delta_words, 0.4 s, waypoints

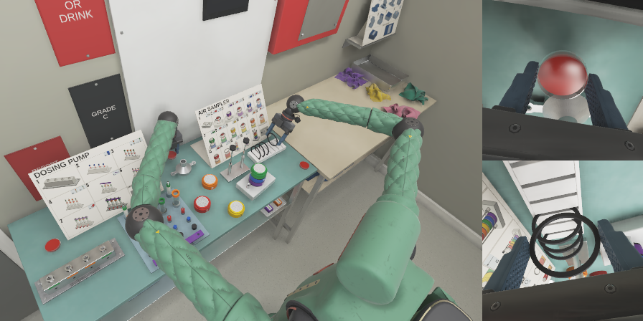R 297 1046 1088, -36 88 -30, 64 0 -76, 75. L -209 1093 969, 0 100 0, 82 0 58, 53. Base. Camera 1152, 9 75 66, 99 -12 0

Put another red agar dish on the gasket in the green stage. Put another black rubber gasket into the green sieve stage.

R right 13 up 97 near 42 tipaway 16 ccw 7 tipright 18 close 3 L right 25 up 99 near 43 tipaway 0 close 5 B500500500
